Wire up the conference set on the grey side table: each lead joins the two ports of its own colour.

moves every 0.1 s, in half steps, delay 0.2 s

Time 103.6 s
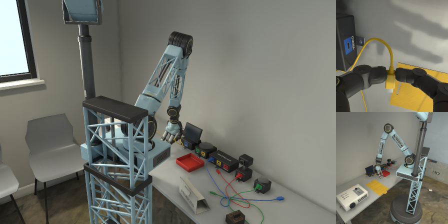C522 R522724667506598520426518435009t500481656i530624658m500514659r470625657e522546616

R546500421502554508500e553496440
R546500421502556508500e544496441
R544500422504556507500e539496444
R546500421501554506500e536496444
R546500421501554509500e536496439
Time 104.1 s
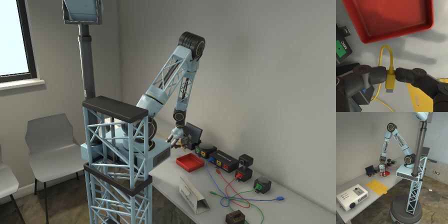C522 R533724649508598519404513474009t500481656i530624658m500514659r470625657e535545602

R549500422501554509500e533496438
R549500422499552510500e523494444
R550500424497552511500e510490454
R553500424497550514500e497488472
R558500426497548514500e482484497
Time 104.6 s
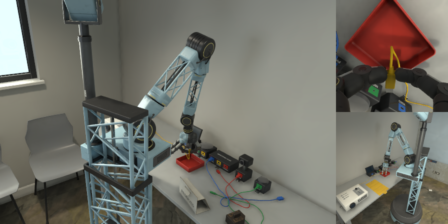C522 R545724629510598516402506521009t500481656i530624658m500514659r470625657e545544587

R561500431497544511500e470486525
R564502439497540511500e470494543
R562512444498534508500e489508544
R567524448496534509500e510524541
R568538473499528505500e530540538
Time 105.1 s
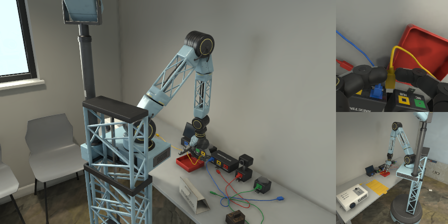C522 R559724612504599512418497557009t500481656i530624658m500514659r470625657e542541585

R557546506499518503500e537548539
R547542523e529546541
R536532525500504500500e518534534
R519516517e509518518
Re504506502
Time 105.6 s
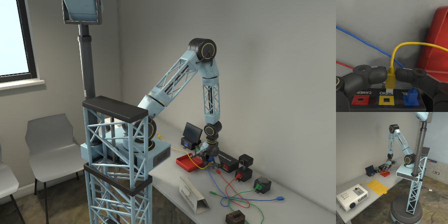C522 R575733607501599510432493573009t500481656i530624658m500514659r470625657e548551595

hold
hold
hold
R501500502
R513506511500498500500
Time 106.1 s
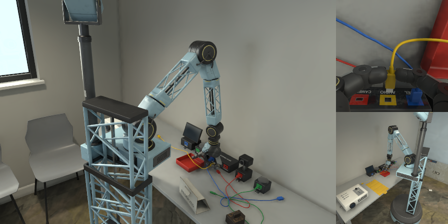C522 R577735610501599510433493574009t500481656i530624658m500514659r470625657e549553598

R526514520500496500500
R533516527500496500500
R533514524500496500500
R526506520
R515502514
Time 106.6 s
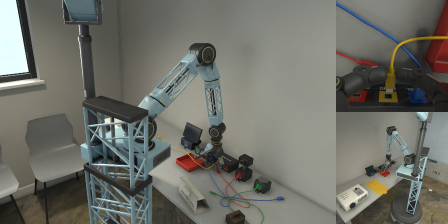C522 R582737614501599510431493572009t500481656i530624658m500514659r470625657e549556603

R509500507
R508500505501500497500
R506500506
hold
hold
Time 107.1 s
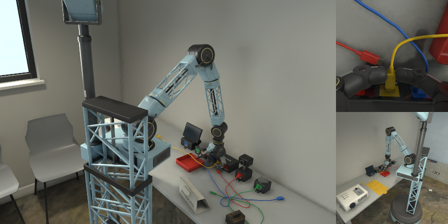C522 R585738616501599511430493571009t500481656i530624658m500514659r470625657e548559607

hold
R509500507
R513500511
R514500512
R517498513
R519500517
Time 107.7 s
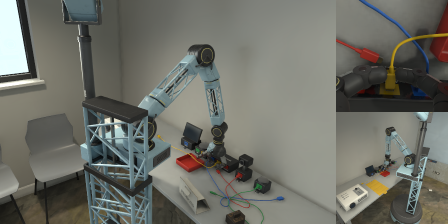C522 R586738617501599511431493572009t500481656i530624658m500514659r470625657e548559607

R520500518
R522500517
R526500520r500503497
R526500520r500506494
hold
